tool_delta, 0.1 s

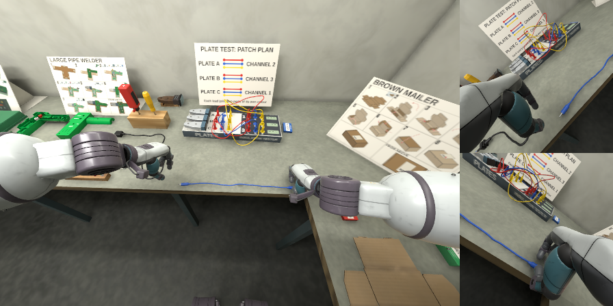R 257 570 287, 4 100 6, 3 -6 100, 6, tips 23 41 127, 26 81 135, 9 54 93. L -246 494 315, -2 100 -2, -30 -3 -95, 14, tips 21 -34 153, 23 -82 155, 8 -55 93. Base. Camera 1352, 0 78 63, 100 0 0

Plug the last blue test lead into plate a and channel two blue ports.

R499499507500500500505t502495507i500497500m500500500 L500499500500500500501t499501500i500500500m500500500 B500500500
